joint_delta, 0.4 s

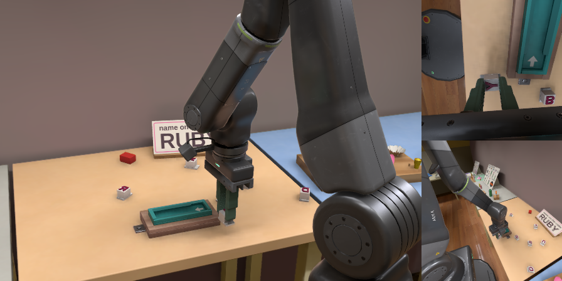R joints -27 30 117 0 33 106, 382 93 54, 0 0 -100, 98 19 0, 22. Torso joints 479. Base. Camera -435 397 587, 87 -28 -40, -30 -95 3

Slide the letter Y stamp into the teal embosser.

R497500403500597322478 B500500500
